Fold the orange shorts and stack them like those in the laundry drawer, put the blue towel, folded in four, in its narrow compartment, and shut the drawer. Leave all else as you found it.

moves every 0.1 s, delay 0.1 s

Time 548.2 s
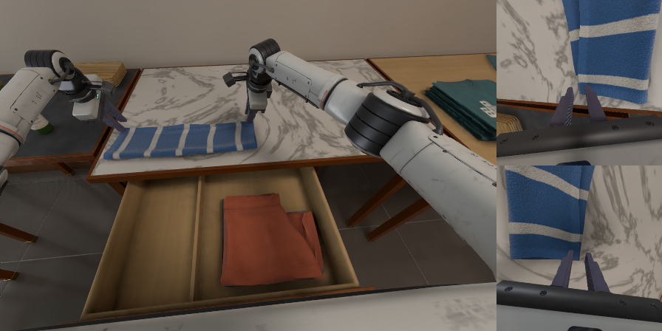C552 R498608393486592536492463593027e550545306 L386608382496593537509537408026e397551283 E495552

R500475480499500500505 L504476481499500500506
R499473475498500500500e521497501 L505474475e481504484
R500473475498500500503 L505473475498500499508
R500474475498500500500 L505474475
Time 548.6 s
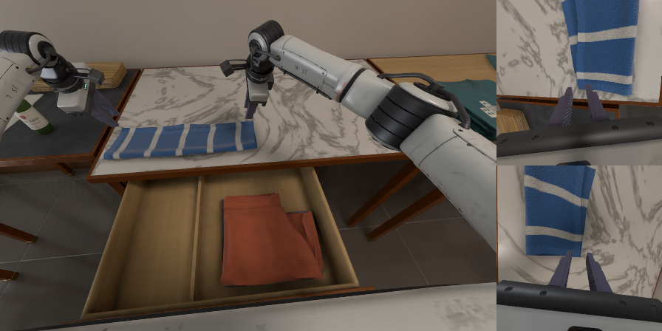C552 R498597386486593535492463593032e558543307 L388597376496593537509537407032e390552278 E495552

R499476476498500500500 L506475477498500500500
R499485485 L504485485
hold
hold
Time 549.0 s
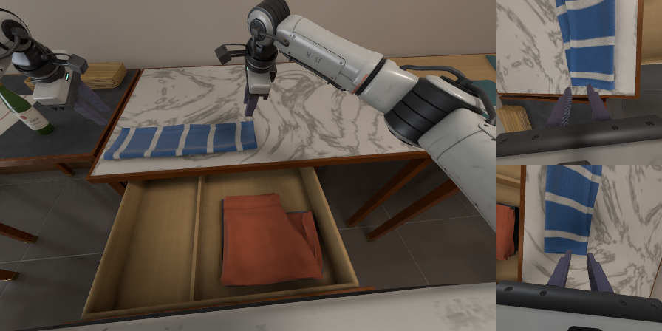C552 R498587377486593534492465593035e564540307 L390587367496594535509535407034e384551273 E495552

L500500501
hold
hold
R513497490 L515500501501494497500
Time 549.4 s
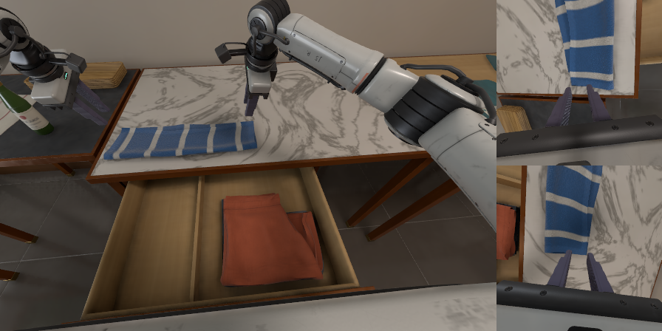C552 R498587377486593533492465593035e564540307 L390587367496594534509535407034e385551273 E495552

R526494480 L531500502501488495503
R533493477 L538500502501486495500
R532493477500499501500 L536500502502487495505
R531493476 L535501502502487494500
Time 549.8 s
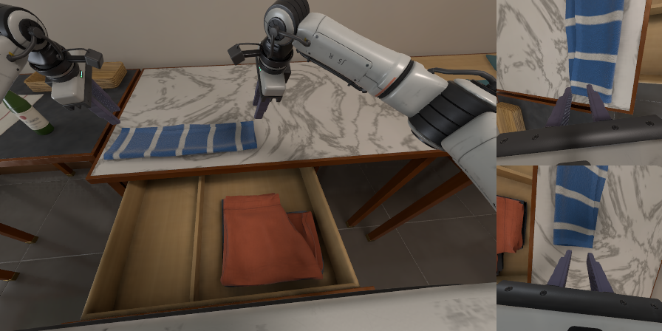C552 R506585370486593534492465593035e575541305 L400587367497594535524535409034e387553275 E495552

R531493476 L536500502502486494503e515510509
R531493477500500501500 L536499502502486494500e517510510
R532493477 L535500502501486494500
R531493476500500500500 L535500501501487495500
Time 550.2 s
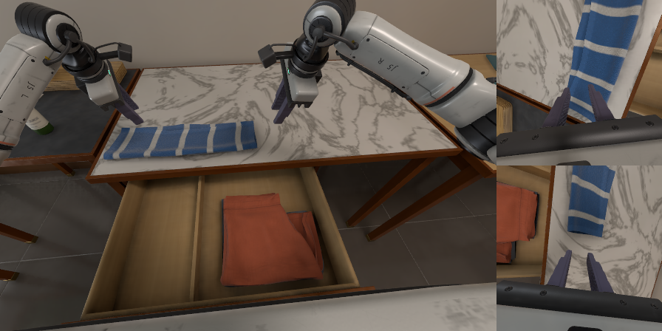C552 R520582360484592535491464593035e592542299 L416587368497593538545535418040e393556279 E495552

R531493477500499500500 L536500502502487495503
R531493477 L536500502502486494500
R530493477500500501500 L536500502502486494500e515499509
R525496476 L536500502502487494500e515497509
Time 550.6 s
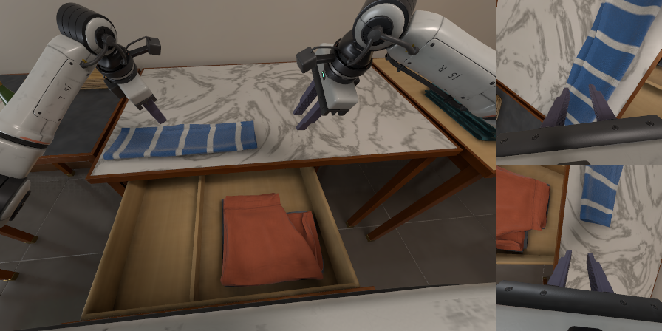C552 R533578350483592535491463592035e606542290 L431587369497592539564532430043e401559283 E495552

R520499476500499501500 L535500502502487494503e516498509
R518500476 L534504503502487494500e517499509
R518500475501500500500 L533506504502487494500e516496509
R517500475501500500500 L533508505502487494500e518498508
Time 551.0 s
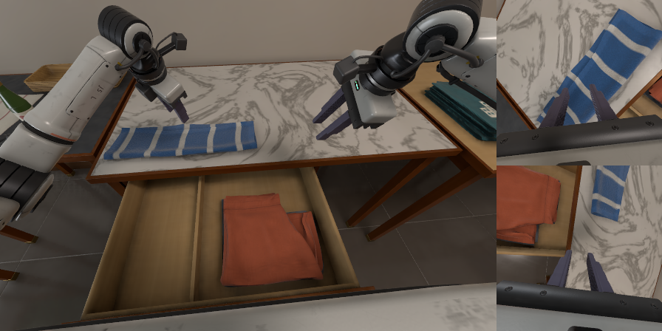C552 R543578339482591536491462592035e617541280 L447588370497591541579528445046e408558287 E495552

R517500475501500501500 L533508505502486493500
R517500476 L534508505502487493500
R518500476500500501500 L534508505502487493504e520498507
R518500476500499501500 L533508505502487494500e521496507
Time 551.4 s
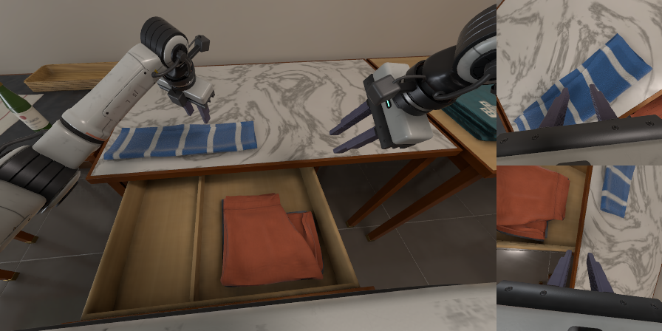C552 R551577328481590538491460591035e626539267 L461591372497590543591521463046e417558290 E495552

R518500475501499501500 L533508505502487494505
R517500475 L534508504502487493500
R516500477500500501500 L533509504502487493500e523496505
R510500486 L532508505502487494500e524494504
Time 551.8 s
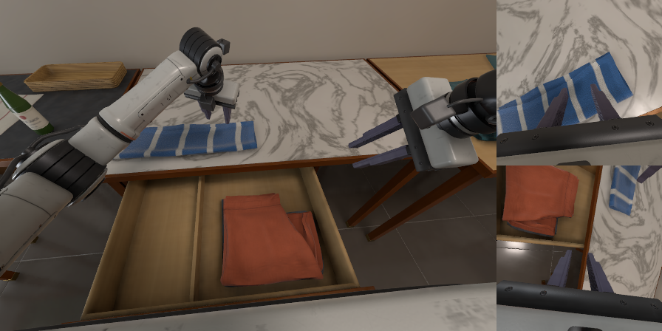C552 R558577317480590539491458590035e633534250 L476595374497590544598512483051e428557293 E495552

L532507505502487494503e526493504
L534508505502487493500e527493503
L531509505502488494500e526491502
L522512505502493496500e519495501
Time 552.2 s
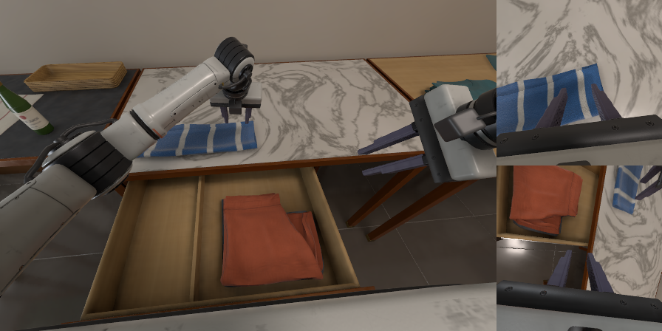C552 R561577314479590539491458590035e634531243 L490599376496589546600503503054e439554294 E495552

L513517504
L509520504
L509519504500500500500e511498499
L509519504
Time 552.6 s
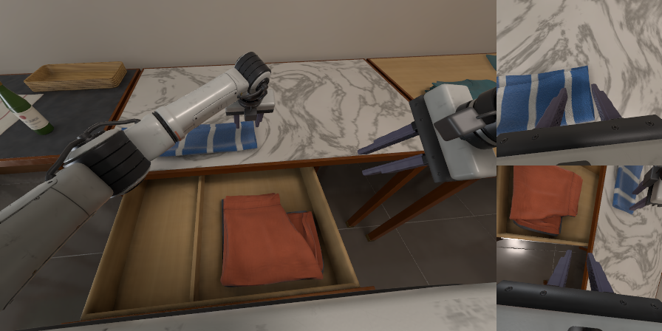C552 R561577314479590539491458591035e634531243 L498605378496588547600499509054e447554294 E495552

L507518504
L504512502
hold
hold
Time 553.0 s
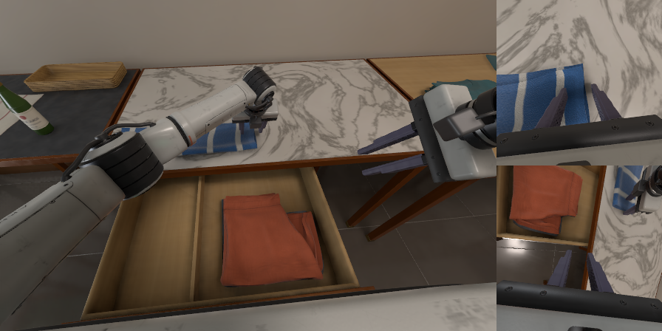C552 R561578314479590539491458591035e634531243 L501613379496588547600500510054e452554293 E495552

L500500500500500501500
L499504499500500504500
L499506499499500507500
L499505499499500505500
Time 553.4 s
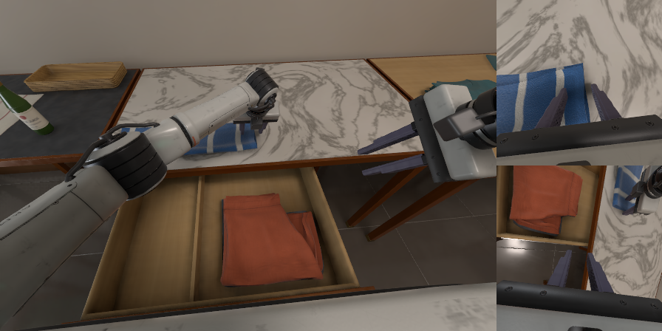C552 R561578314479590539491458591035e634531243 L500614379492588547599504510054e453553293 E495552

L500503500
L499503500
hold
L500502500
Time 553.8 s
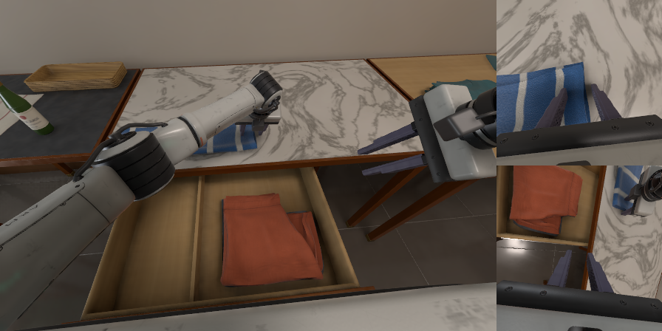C552 R561578314479590539491458590035e634531243 L500615379490588546599507509054e457553293 E495552

L500502500500500500492
L500502500
hold
R500500500
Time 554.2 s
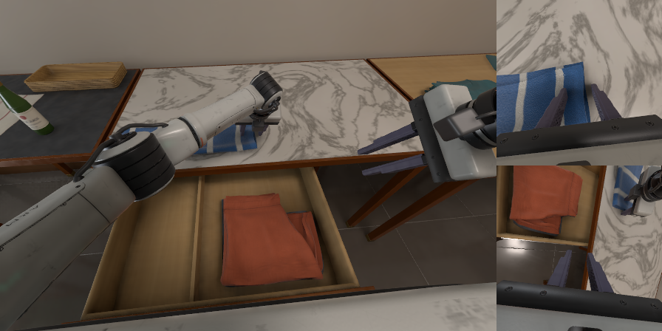C552 R561578314479590539491458590035e634531243 L500615379489588547599507509054e457553292 E495552

hold
hold
L500503500500500500492
hold
